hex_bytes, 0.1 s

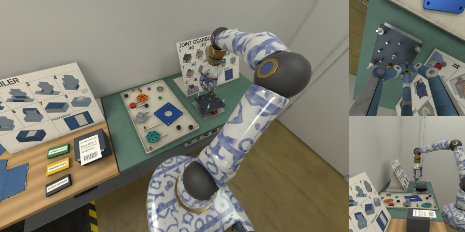R 176 495 559, -1 100 0, -37 0 93, 8, tips 0 -12 146, 10 6 146, -11 7 146. Base. Camera 612, 0 80 60, 100 0 0

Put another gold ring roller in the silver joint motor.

8008018138057F3815FFF800800800800800800800800800800800800
